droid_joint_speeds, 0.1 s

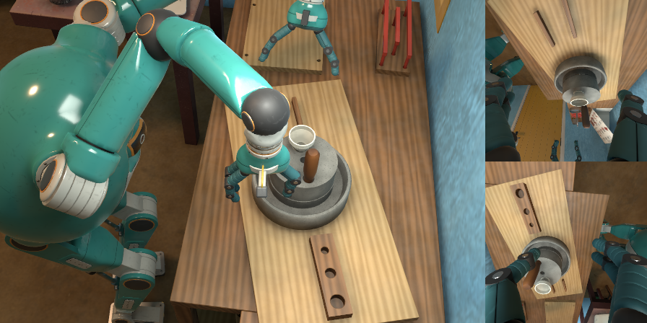R joints 166 -10 112 106 55 98 -55, 427 -266 1096, -1 2 -100, -100 8 1, 79, tips 0 -49 145, 12 48 147, -12 48 147. L joints 117 59 -60 75 -59 97 29, 549 106 1047, -17 -44 -88, 93 -36 0, 126, tips 0 87 138, 12 -85 140, -12 -85 140. Torso joints 384. Base. Camera 361 -799 1960, 3 57 -82, 100 -7 -1

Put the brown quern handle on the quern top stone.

[0.02, 0.00, -0.01, 0.04, -0.02, 0.00, -0.03, 0.37, 0.000, 0.000, 0.000, 0.000, 0.000, 0.000, 0.000, 0.000, 0.000, 0.00, 0.01, 0.00, 0.03, 0.00, -0.01, 0.02, 0.00, 0.000, 0.000, 0.000, 0.000, 0.000, 0.000, 0.000, 0.000, 0.000, 0.001, 0.000, 0.000, 0.00]
